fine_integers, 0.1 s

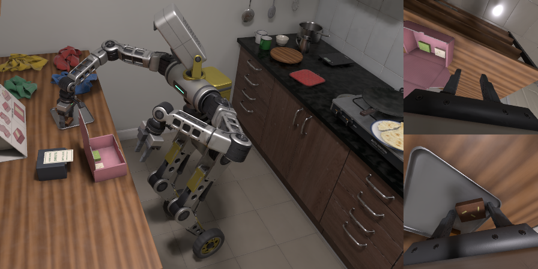R 535 -367 19, 11 -10 -99, 70 71 0, 73. L 417 234 206, 36 -15 -92, 7 99 -14, 44. Base. Camera 875 1224 1141, -48 -64 -60, -84 54 8
53521,-36659,1931,11334,27755,-811,7341,41675,23391,20572,615,27562,-2092,4426,0,0,0

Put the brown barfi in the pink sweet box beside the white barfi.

53520,-36659,1931,11332,27750,-801,5441,41671,23398,20568,613,27562,-2093,4426,1,1,2
